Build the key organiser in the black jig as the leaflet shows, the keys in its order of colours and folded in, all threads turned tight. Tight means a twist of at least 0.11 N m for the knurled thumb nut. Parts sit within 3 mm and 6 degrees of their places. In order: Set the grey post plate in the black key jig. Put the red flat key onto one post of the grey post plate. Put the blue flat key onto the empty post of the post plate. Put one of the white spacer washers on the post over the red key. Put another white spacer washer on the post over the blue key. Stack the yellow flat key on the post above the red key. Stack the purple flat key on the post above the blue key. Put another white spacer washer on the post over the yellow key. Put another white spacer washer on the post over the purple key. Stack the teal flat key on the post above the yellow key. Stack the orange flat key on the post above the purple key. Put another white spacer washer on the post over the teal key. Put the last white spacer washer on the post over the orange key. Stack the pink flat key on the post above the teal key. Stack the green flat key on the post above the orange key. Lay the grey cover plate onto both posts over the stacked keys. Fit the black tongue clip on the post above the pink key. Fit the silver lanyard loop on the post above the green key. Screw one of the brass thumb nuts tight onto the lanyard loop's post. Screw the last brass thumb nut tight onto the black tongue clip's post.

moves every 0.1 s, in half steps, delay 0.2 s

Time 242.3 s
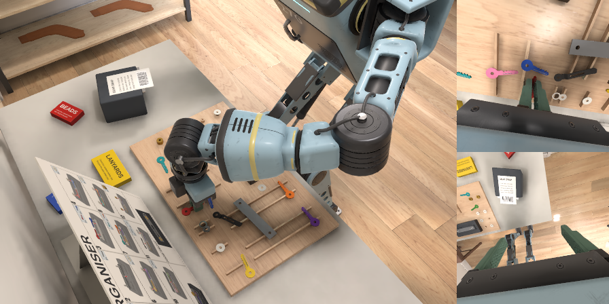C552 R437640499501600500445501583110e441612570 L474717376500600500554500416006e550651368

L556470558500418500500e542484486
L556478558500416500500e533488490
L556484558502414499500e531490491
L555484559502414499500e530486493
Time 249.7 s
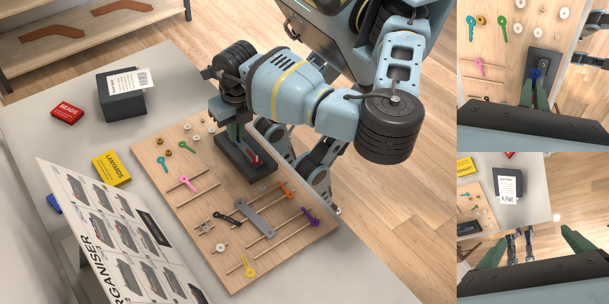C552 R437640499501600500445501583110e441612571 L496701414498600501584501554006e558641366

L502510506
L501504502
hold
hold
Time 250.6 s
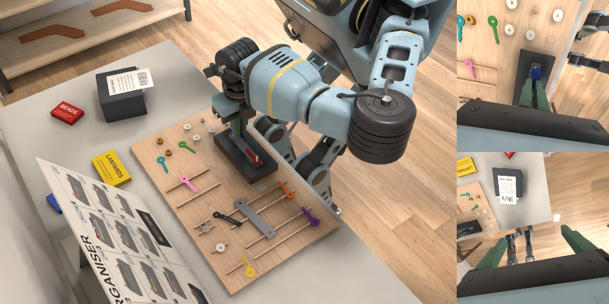C552 R437640499501600499445501583110e441612571 L498705417500600500583500555006e555641366

hold
hold
hold
hold
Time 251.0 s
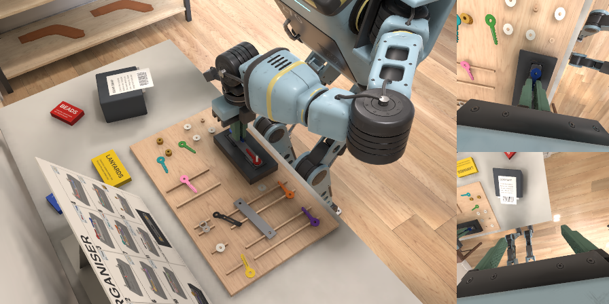C552 R437640499501600499445501583110e441612571 L498707417500600500583500555006e555642366

L500510500
L500520500
L500522500
L500518500
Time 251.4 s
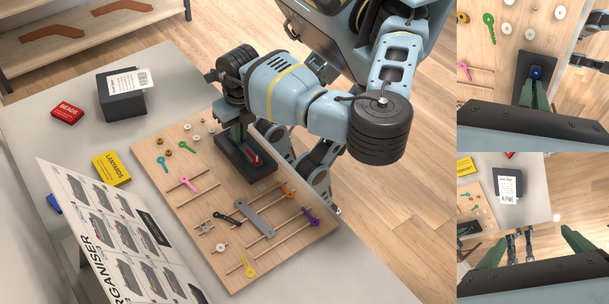C552 R437640499501600500445501583110e441612571 L498709418500600500583500555006e554642366

hold
L500502500500498500511
hold
hold
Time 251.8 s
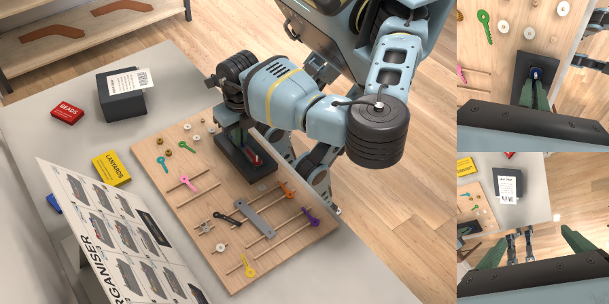C552 R437640499501600499445501583110e441612571 L498712418500600500583500555006e554644366

hold
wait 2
L495474504
L486452511500496500506
L458462534500482500500
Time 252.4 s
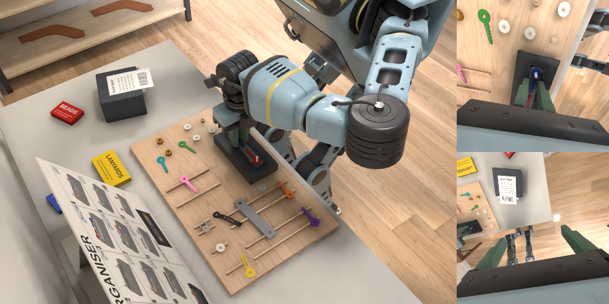C552 R437640499501600500445501583110e441612571 L498711418500600500583500556017e554644366

L431488558500470500500e415486540
Re500502500 L429506562500468500500
L443512551500474500500
L465516529500484500500
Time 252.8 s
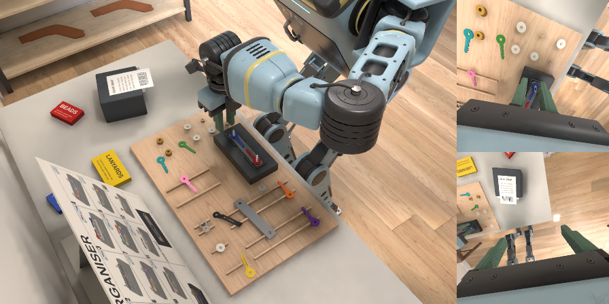C552 R437640499501600500445501583110e441613570 L487705426500600500573500568023e544641371

L487524512
L495512504501498502500
hold
hold
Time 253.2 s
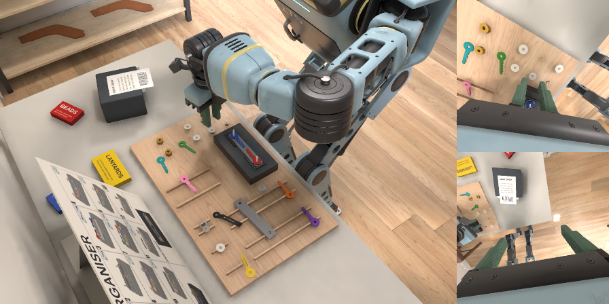C552 R437640499501600500445501583110e441612570 L481709432500600500566500575023e534641378

hold
hold
L497522500
L497542500
L500542500
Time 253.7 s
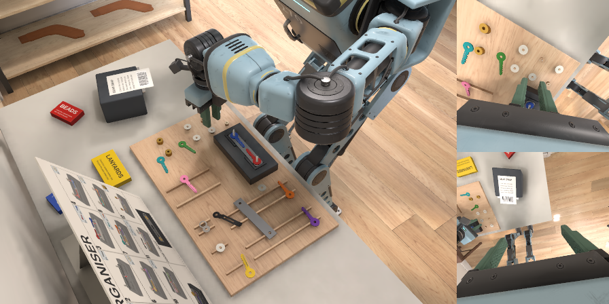C552 R437640499501600500445501583110e441612570 L481709432500600500566500575023e534642377

L500528500
L500514500
hold
hold
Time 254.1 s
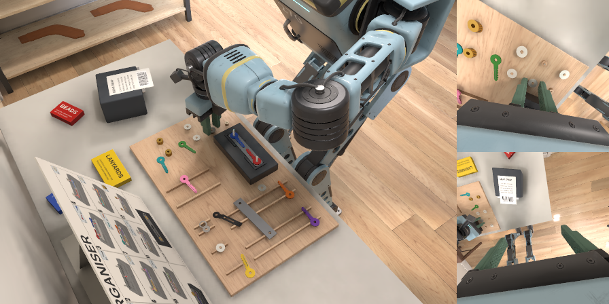C552 R437640499501600500445501583110e441612570 L480716432500600500566500575023e533646378

L500500500500500500490
hold
hold
hold
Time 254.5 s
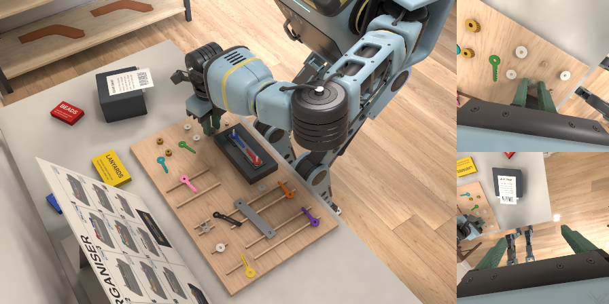C552 R437640499501600500445501583110e441612570 L480717432500600500566500575018e533647378

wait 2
L500476500
L504452495
L525442473
L547448449
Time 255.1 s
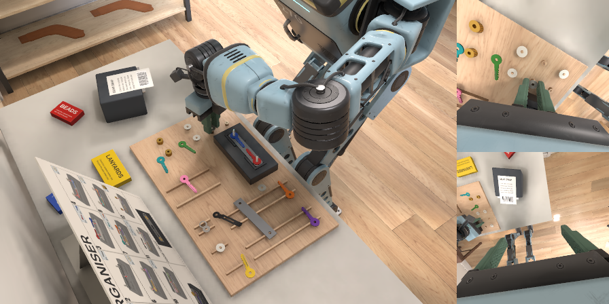C552 R437640499501600500445501583110e441612570 L480713432500600500566500575017e533646378

L564464432
L572482423e596488455
L572490423
L567490429
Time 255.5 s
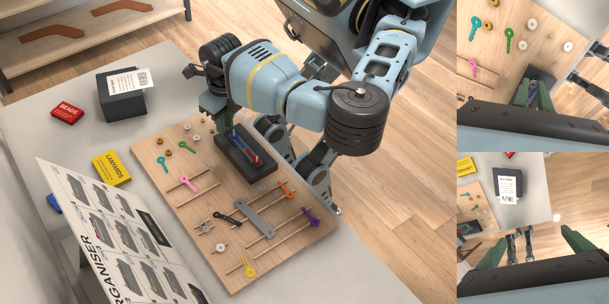C552 R437640499501600499445501583110e441612570 L491704420499600500566500575017e546641370

L557492439
L545496453
L528502471
L514506485
